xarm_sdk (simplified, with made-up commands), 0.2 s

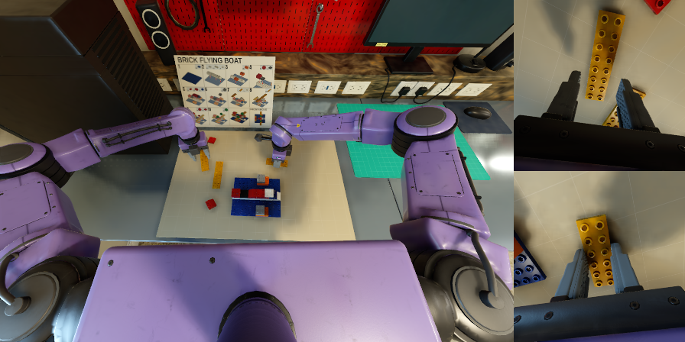R 493 -99 25, 0 0 -100, 98 -18 0, 31. L 506 225 61, 0 0 -100, 21 -98 0, 47. Base. Head -1 63. Camera 113 -1 684, 45 -1 -89, -2 -100 0
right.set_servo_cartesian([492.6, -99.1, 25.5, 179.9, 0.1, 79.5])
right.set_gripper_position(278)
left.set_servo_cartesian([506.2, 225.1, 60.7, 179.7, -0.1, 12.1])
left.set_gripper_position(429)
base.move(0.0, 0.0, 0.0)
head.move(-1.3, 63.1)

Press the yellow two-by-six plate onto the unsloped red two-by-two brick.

right.set_servo_cartesian([492.7, -99.0, 35.4, 179.9, 0.1, 79.5])
right.set_gripper_position(1)
left.set_servo_cartesian([506.0, 224.9, 60.9, 179.7, -0.1, 12.1])
head.move(-1.2, 63.0)
